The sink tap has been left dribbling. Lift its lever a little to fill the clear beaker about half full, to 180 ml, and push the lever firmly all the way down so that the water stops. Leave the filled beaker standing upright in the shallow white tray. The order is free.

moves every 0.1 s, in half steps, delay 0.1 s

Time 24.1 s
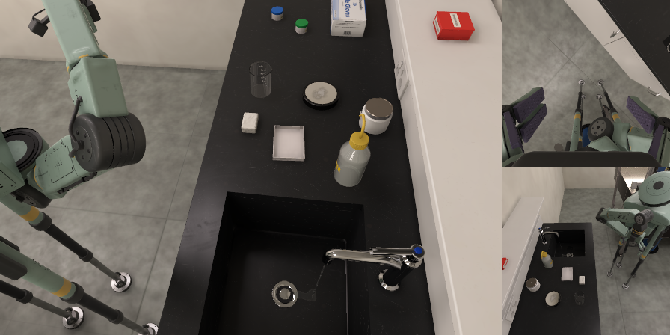C555 R408624414500600500560500420120e437607341

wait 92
R514500498500502498500e496500490
R529502493501504496497e492500479
R558504486503506491500e490502463
R582506482504510487494e488504453
R604508478503512483500e490510451
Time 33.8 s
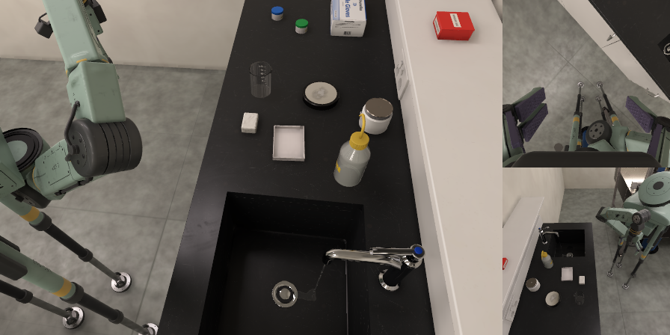C555 R413624412503600501558499418117e436607337

R611508475505512481496e492514455
R617508470505514481500e495520458
R614508466505514481496e500524462
R613510460505514479500e499528460
R610510453505514479497
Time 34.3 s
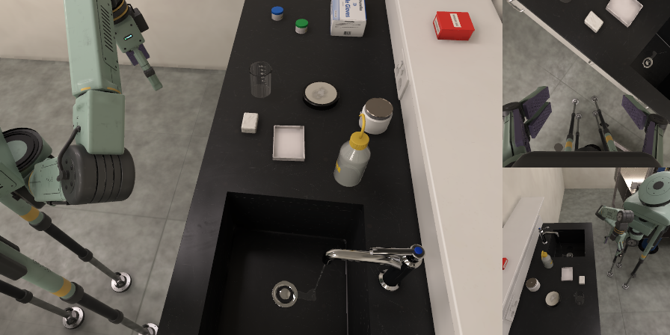C555 R444627405519598504546494412107e435613324

R602510442505514479500
R598510431505516479497
R590512422505516479500e477532437
R583512417505514479496e464526433
R579510414505514479500e458524434
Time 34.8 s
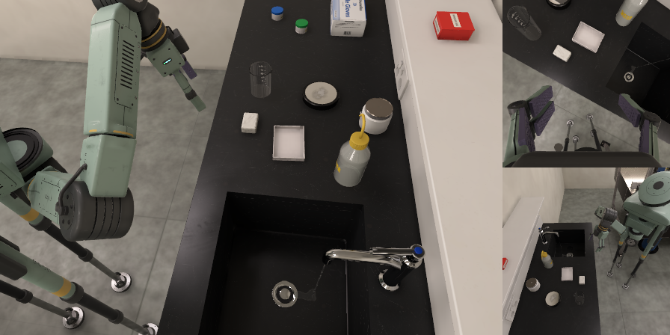C555 R469630388536593504533491406101e431621309

R576510412505514481496e457524438
R576510410505514481500e462528444
R576512410503514481497
R578512410503514481500
R576512412505512481497
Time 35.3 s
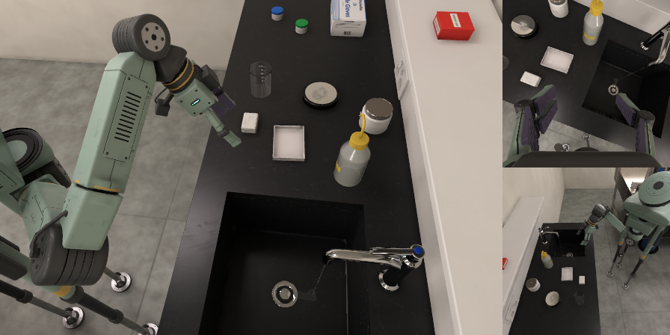C555 R489632365551586502520491402092e422629296

R576512408505514479500
R576512408505514479497
R576510412505514479500
R578512410505514481497
R578510408503514481500
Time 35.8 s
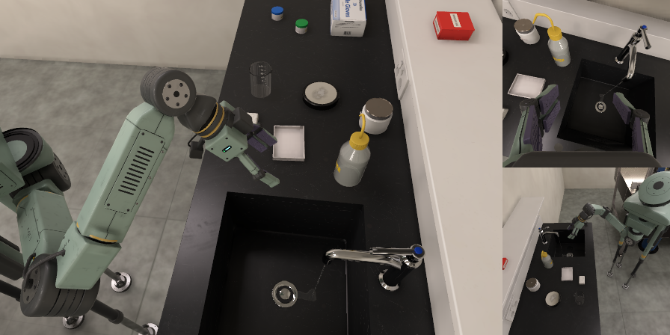C555 R507635345564577499508492401087e418637289

R576510410503514481496e496538487
R576510412505514479500e500540490
R576512412505514479497e503542491
R578514410505514479500e505536495
R579514415505514481500
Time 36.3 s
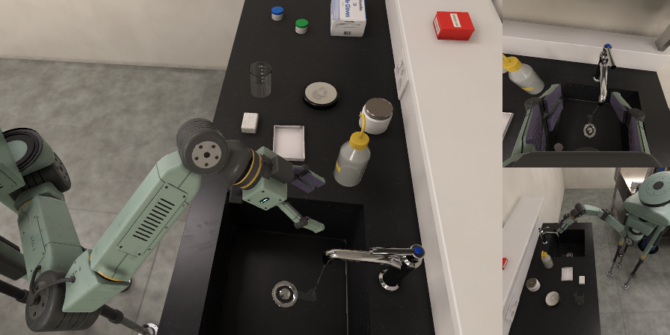C555 R529638319576565493493496400078e417648285

R577520430504512485500
R574528447502508487500
R568534470
R564538481501502496497
R553534491502500498497
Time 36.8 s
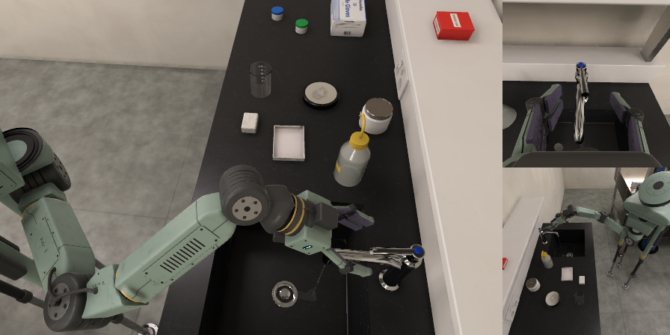C555 R547645305581558488486500401078e423653289

R536524498
R517510503
R505502503
hold
hold
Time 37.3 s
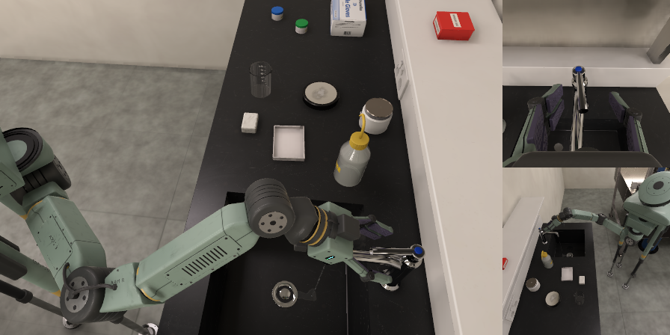C555 R553649304581557489486500401075e425655290

hold
hold
R500502490
R500502476
R503504457
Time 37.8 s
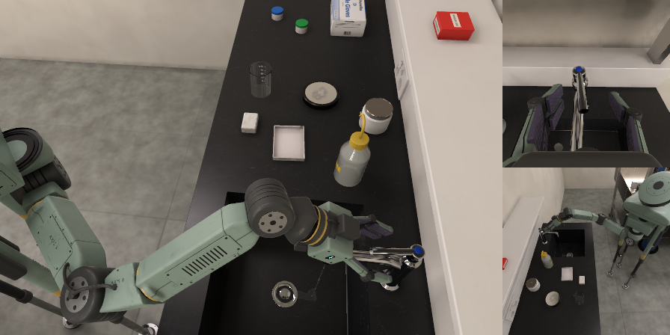C555 R554649303581557489486500401075e425655290

R504502451
R504502453
R504500463498502500500
R504502475
R502502487
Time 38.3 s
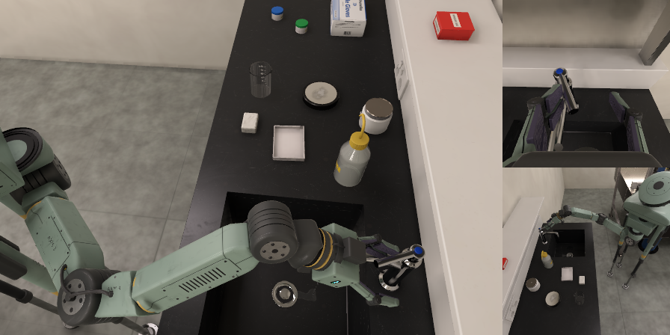C555 R554650293581557489487500401075e424655290

hold
hold
R492496499500502500503
R481488507500502500513e493500493
R462472527e482498487
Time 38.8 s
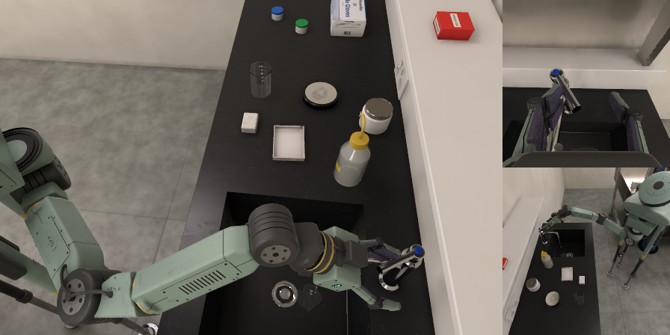C555 R554649293581557489486500401077e423655289

R448466550500500500512
R441472569500496500500
R444484587500494500500
R450498600500492502500
R455508605500490502503e495506497
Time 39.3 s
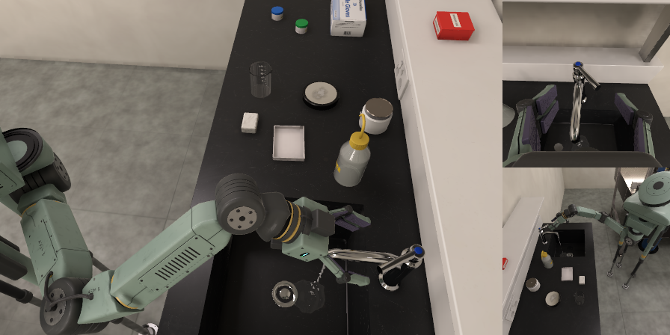C555 R540643308582556491489500401091e417654285

R457512607500488502500e504512501
R457512607500488502500
R458512609500490502500
R458512609500490500503
R457512607500490500500
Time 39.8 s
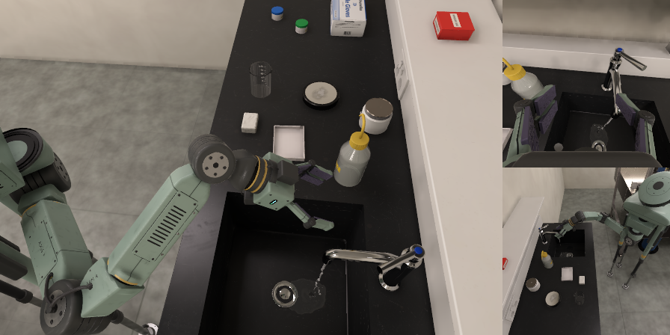C555 R530645333582557497497500400094e418655285

R457512605500488502500
R457512607500488502500e528498520
R457510607500490502503
R459510606502490500500
R457510605500490500500
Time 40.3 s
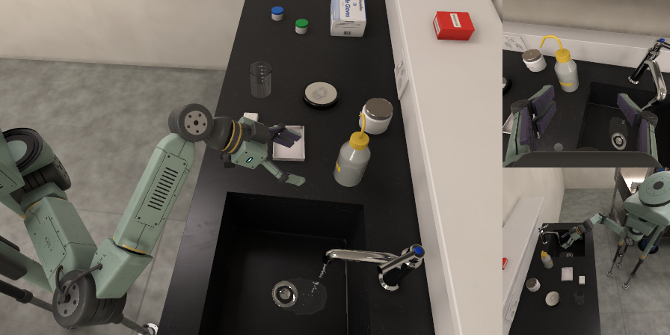C555 R518648363582557505506500400100e425652291

R458512600500490502500
R459512604500488502504e541488540
R459512604500488500500e545490547
R457510605500490500500e545486551
R455510607500490500500
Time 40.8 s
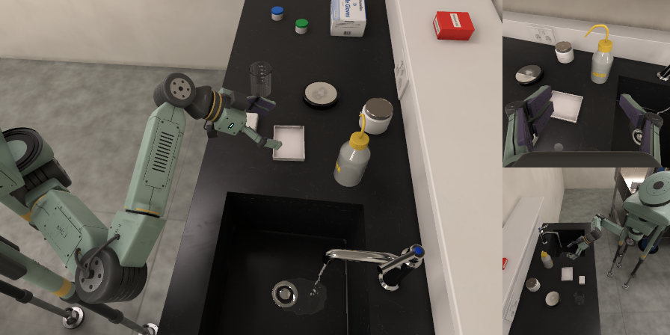C555 R507651389581557513516500401104e436648302

R457510603500490500503
R457512605500490500500
R457510605500490500500e542482568
R459510604500488502500e541488574
R459510604500488502503e538486579
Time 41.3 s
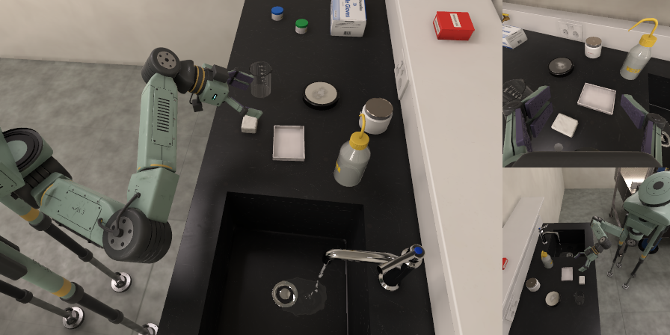C555 R495654416580557519524499403107e446643319

R457512607502490500500e535484583
R459514602502492500500e531488586
R465522603500490500500e527492587
R473532602500488500500e524504583
R489546587500490500500
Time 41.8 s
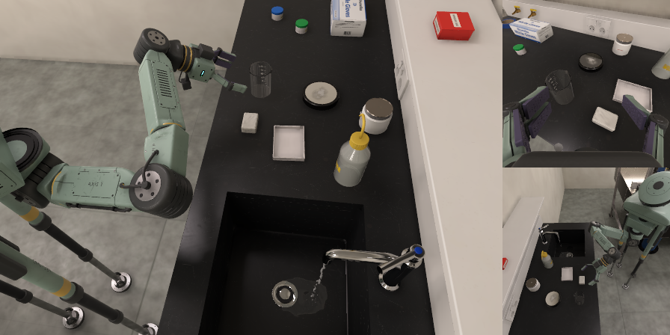C555 R485658443578557526532500405110e454640341

R505554566500494500503
R515546538
R515532518
R511516504
hold
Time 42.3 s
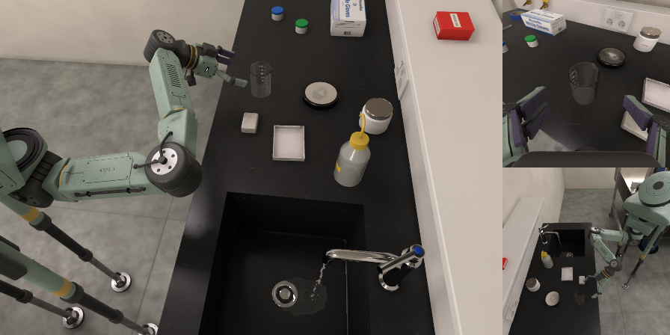C555 R487669455577557528535499406113e456644349

hold
hold
hold
hold
hold
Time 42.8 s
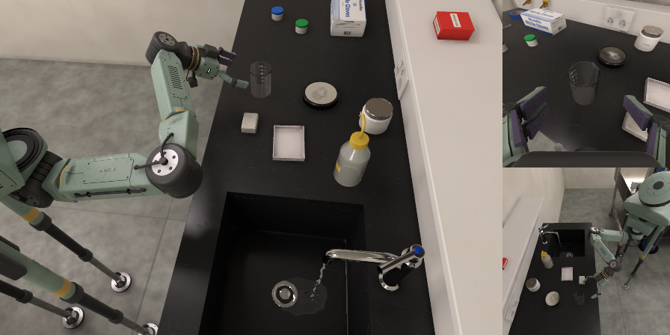C555 R487669455577557529535500406113e456644349

hold
R509506505500500500497
R520516509
R540530518500500500495
R557542525500500500485
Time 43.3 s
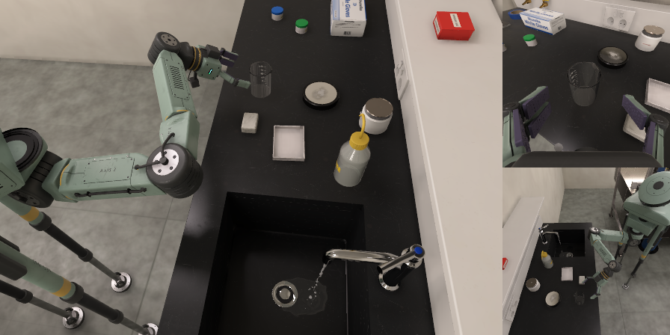C555 R489671456577557529535500406109e457646350

R564546530e508532521
R561544526502498500481e507534515
R546534519e504524513
R530522511e503518506
R513510504
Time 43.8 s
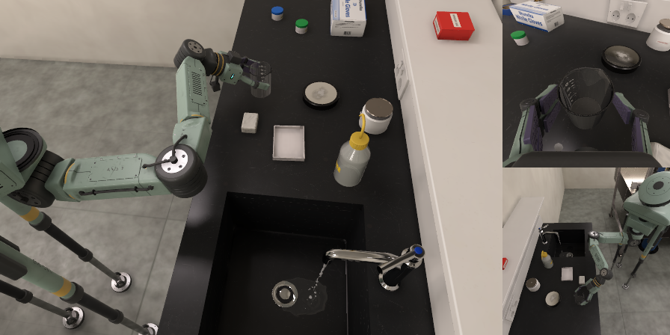C555 R503681463576557529536500407084e458652354

hold
R500500500
R500498500500500500479
hold
R500500500
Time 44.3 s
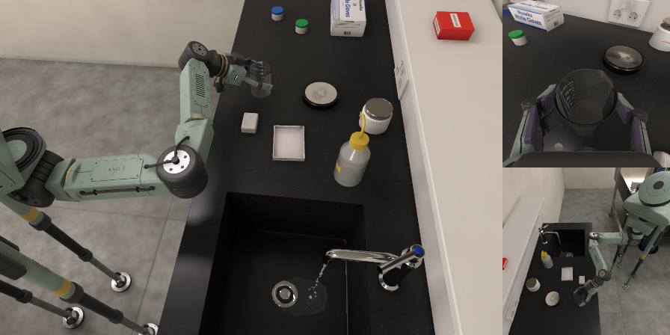C555 R504682463576557530536500407081e458653354

hold
hold
hold
R500500500500500500492
hold
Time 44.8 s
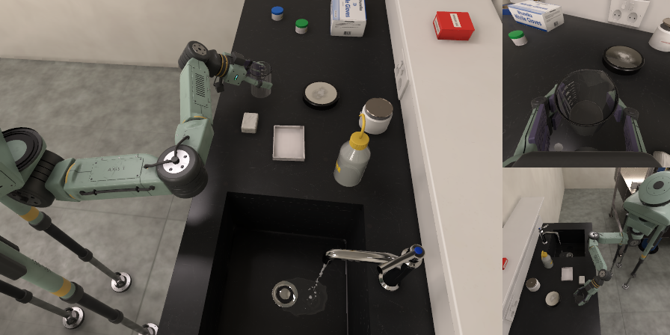C555 R504682463577557530536500407069e458653354

hold
hold
hold
hold
R500488498500502500500
